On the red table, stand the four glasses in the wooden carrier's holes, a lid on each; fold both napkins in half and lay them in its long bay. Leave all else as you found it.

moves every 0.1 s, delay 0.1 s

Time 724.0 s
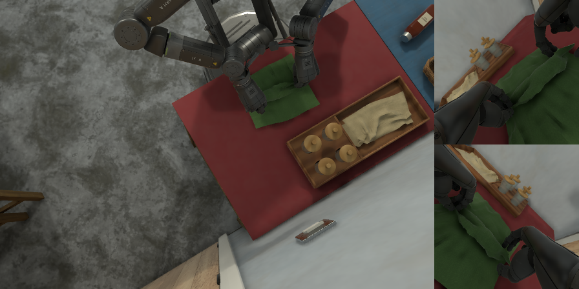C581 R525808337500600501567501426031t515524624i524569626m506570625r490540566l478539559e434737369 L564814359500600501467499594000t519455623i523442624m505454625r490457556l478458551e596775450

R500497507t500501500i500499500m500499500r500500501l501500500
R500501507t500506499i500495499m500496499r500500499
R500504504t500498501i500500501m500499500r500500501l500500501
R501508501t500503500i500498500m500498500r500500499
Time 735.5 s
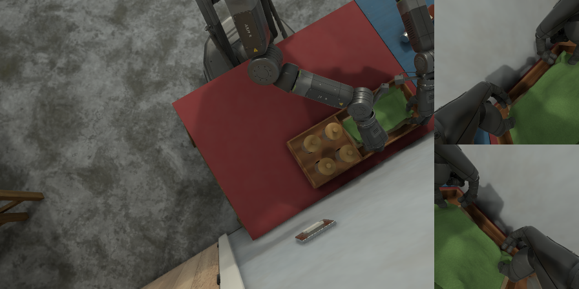C581 R623808304507600493569490428027t515526624i524568625m506568625r490541563l478540558e529757351 L661807327503599490467510594026t515474625i524433625m506433625r490460566l478460559e627747427

R503491494t500497500i500503500m500503500r500500502 L500489499t500502500i500498500m500498500
R504487493 L500487500t500503500i500497500m500497500
R503484495r500499501 L500485501
R500478500r500499501 L498479503
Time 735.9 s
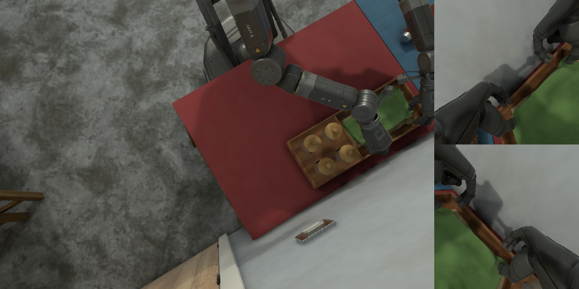C581 R625804301507600493569490428032t515524624i524570625m506570625r490541565l479539559e530755350 L662803326503599490467510594031t515476625i524430625m506430625r490460566l478460559e628747427

R497475505 L497477505
R497482505 L498483505
R498492503
hold
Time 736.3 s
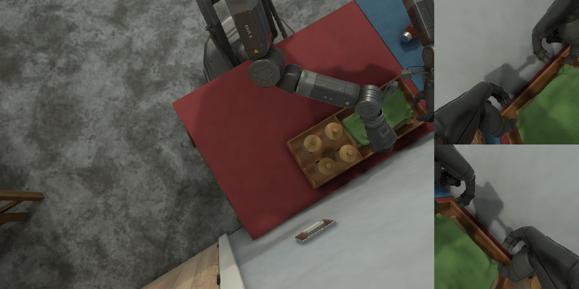C581 R624796302507600493568490428032t515523624i524570625m506571625r490540566l479539559e529754348 L661796328503599490467510594032t515477625i524430626m506430625r490460566l478460559e630747430

hold
hold
hold
hold
R500498502 L499498501
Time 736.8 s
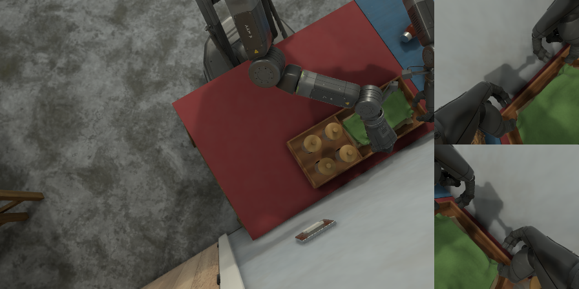C581 R624796302507600493569490428032t515523624i524570625m506571625r490540566l479539559e529754348 L661796327503599490467510594032t515477625i524430626m506430625r490460566l478460559e630747430

hold
hold
hold
R494487510 L494486510
R488474519e484504496 L489474520e513508524
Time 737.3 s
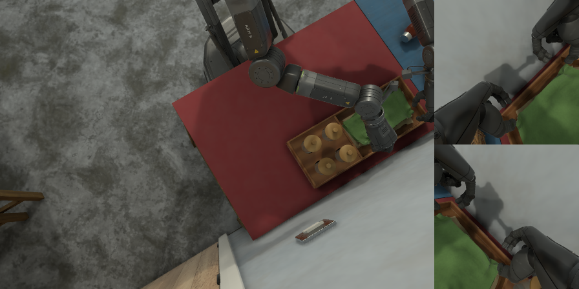C581 R624796302507600493569490428032t515523624i524571625m506571625r490540566l479539559e528755348 L661796327503599490467510594032t515477625i524430626m506430625r490460566l478460559e631748432

R481467528e479505495 L485467531
R476468533 L483468537
R471473536501500501500 L482474542502500501500
R467481537502500502500 L483482545
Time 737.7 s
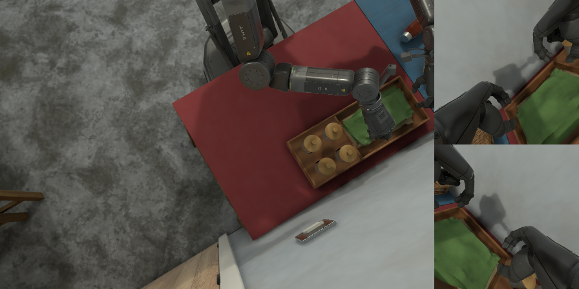C581 R616783314507599493568490428032t515523624i524571625m506571625r490540566l479539559e518758347 L654783340504599490467511594032t515477625i524430626m506430625r490460566l478460559e636753446

R464488538502500502500 L483488548503500501500
R462492538502500502500 L484491549503500501500
R461494538502500502500 L484493550503500502500
R461494538503500503500 L484494550503500502500
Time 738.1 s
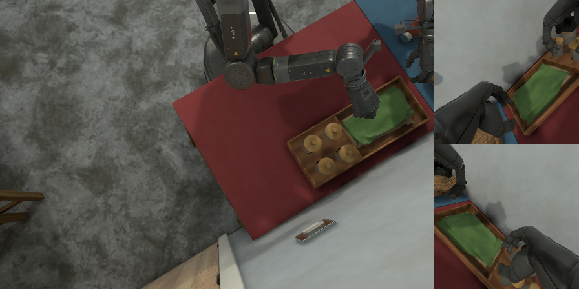C581 R601778330505600495569492428032t515523624i524571625m506571625r490540566l479539559e507763350 L647778360503600493467508594032t515477625i524430626m506430625r490460566l478460559e639757463

R461494539e475506506 L484494550503500501500
R462493538502500503500 L484494549503501501500
R461494539502500503500 L484493549503501501500
R462494538503500502500 L484494548503500501500
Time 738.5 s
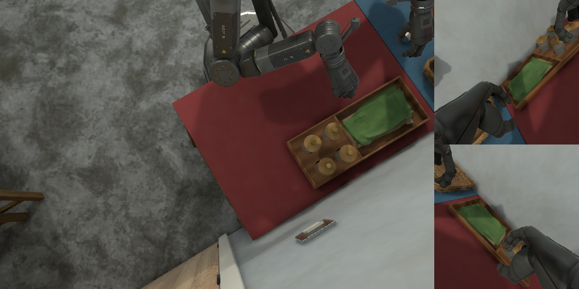C581 R585775345503600497569496427032t515523624i524571625m506571625r490540566l479539559e497766353 L640776380501600496467504594032t515477625i524430626m506430625r490460566l478460559e640757480

R465495534503500502500 L485495544503500501500
R472495528502500502500 L488495536503500501500
R483497517 L493497521
L498499507
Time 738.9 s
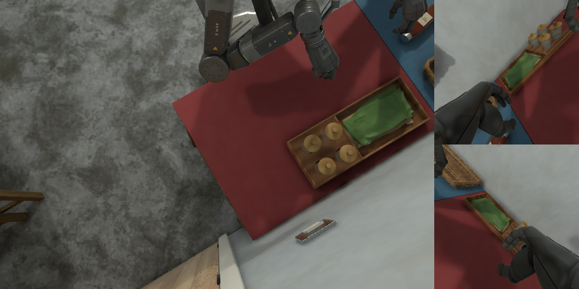C581 R572773358501600500569499427032t515523624i524571625m506571625r490540566l479539559e490768357 L635773397501600499467501594032t515477625i524430626m506430625r490460566l478460559e640754492

L500500500
hold
hold
hold
